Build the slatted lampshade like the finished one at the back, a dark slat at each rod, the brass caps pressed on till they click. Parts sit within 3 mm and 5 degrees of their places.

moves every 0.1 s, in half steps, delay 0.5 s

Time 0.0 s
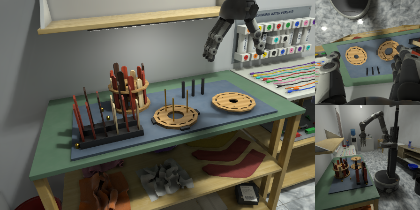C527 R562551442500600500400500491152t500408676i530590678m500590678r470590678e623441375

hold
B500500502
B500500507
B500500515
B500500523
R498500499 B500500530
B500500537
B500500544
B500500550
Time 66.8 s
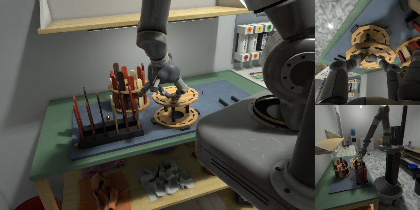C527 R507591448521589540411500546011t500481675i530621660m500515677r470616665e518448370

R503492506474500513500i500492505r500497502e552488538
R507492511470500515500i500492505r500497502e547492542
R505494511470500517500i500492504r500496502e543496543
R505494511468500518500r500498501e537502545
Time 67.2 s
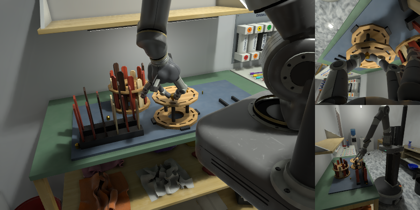C527 R507591448521589540411500546010t500482675i530611667m500515677r470609669e518448370

R507496511465500520500e530510550
R505496513468500518500i500496501r500497501e524512549
R501496510476500513500
R502498504487502509500
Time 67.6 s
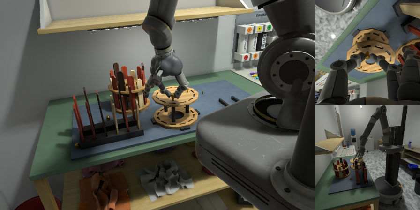C527 R508589449512597523411501546010t500482675i530602673m500515677r470606671e527446377

R502498502493502505500r500495502
R502498500494500503500
R500500502496500504500r500494502
R500500502498500502500
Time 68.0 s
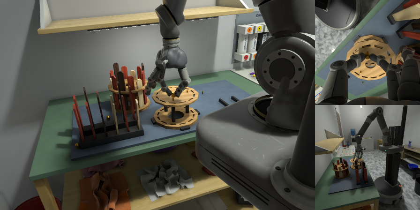C527 R509589451500600499411500546010t500482675i530595676m500515677r470602673e534447387

R502500500498500500500
hold
hold
hold
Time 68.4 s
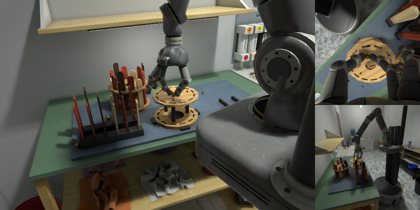C527 R509588451496600493411500546010t500482675i530594676m500515677r470597675e536448391

R500502500
R498506500
R498508498
R498510498
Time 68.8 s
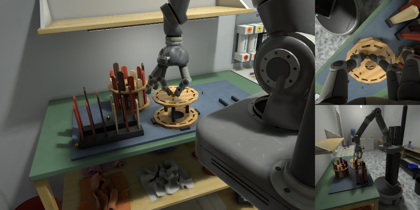C527 R509588451496600492411500546010t500482675i530594676m500515677r470594676e536449392

R500510500
R500510500
R500510500
R500510500
hold
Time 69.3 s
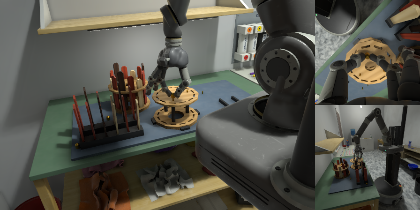C527 R509590451496600492411500546010t500482675i530594676m500515677r470594676e535449392

hold
hold
hold
hold
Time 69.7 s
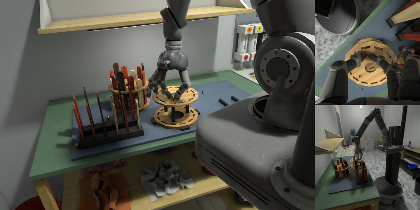C527 R509592451496600492411500546010t500482675i530594676m500515677r470594676e535450394

R500502500t500513495i500502500m500480492r500502500
R500506500t500519491m500472486
R500510500t500520491i500501500m500471486r500501500
R500514500i500499500m500470485r500499500
R500518500
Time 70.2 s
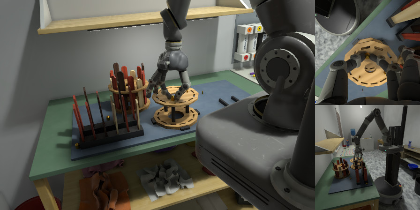C527 R509593451496600492411500546010t500482675i530594676m500515677r470594676e534450394

R500522498i500499500
R500526498
R500502502
hold
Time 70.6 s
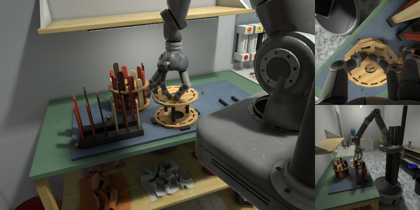C527 R509593451496600492411500546009t500483675i530596676m500515677r470596676e534451395

R500504500
hold
hold
hold
